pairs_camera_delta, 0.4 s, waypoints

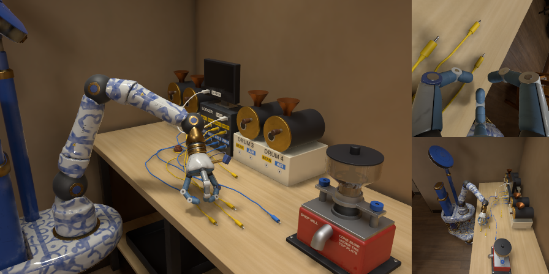R -3 196 1078, 15 94 -29, -74 -9 -66, 30, tips 0 -23 132, 20 11 133, -20 12 133. Base. Camera 599, -1 -94 -34

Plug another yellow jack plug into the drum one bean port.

position x=+1 y=+7 z=-1 rotation rx=+0.0 ry=+0.2 rz=-0.4 grip=-1 thumb thumb_x=+0 thumb_y=+0 thumb_z=+0 index index_x=+0 index_y=+0 index_z=+0 middle middle_x=+0 middle_y=+0 middle_z=+0
